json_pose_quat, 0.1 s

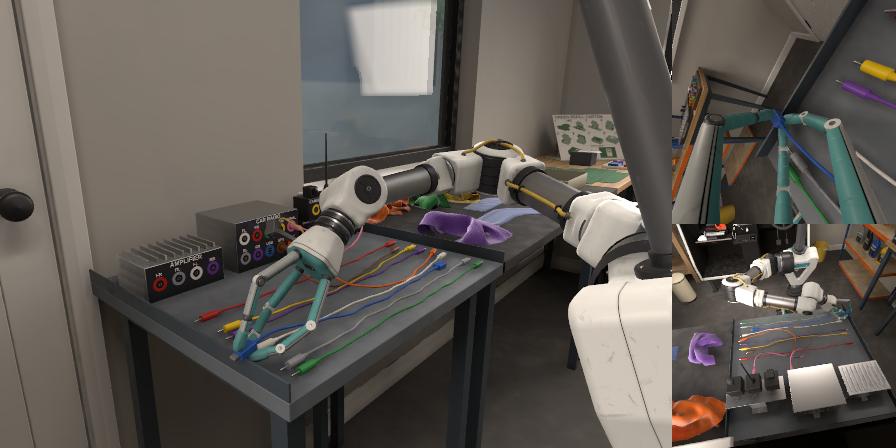R 542 184 28, 0 78 -63, 0 -63 -78, 10, tips 0 -24 199, 5 1 199, -5 1 199. Base. Camera 88 522 357, 64 -72 -26, -75 -66 0
{"arm": {"position": [0.542, 0.184, 0.028], "rotation": [0.430, -0.903, 0.001, -0.001], "gripper": 0.010, "thumb": [0.000, -0.024, 0.199], "index": [0.005, 0.001, 0.199], "middle": [-0.005, 0.001, 0.199]}, "base": [0.000, 0.000, 0.000]}

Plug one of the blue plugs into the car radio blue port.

{"arm": {"position": [0.542, 0.184, 0.026], "rotation": [0.453, -0.892, -0.004, 0.000], "gripper": 0.000, "thumb": [0.000, -0.017, 0.198], "index": [-0.002, -0.001, 0.196], "middle": [0.002, 0.000, 0.196]}}
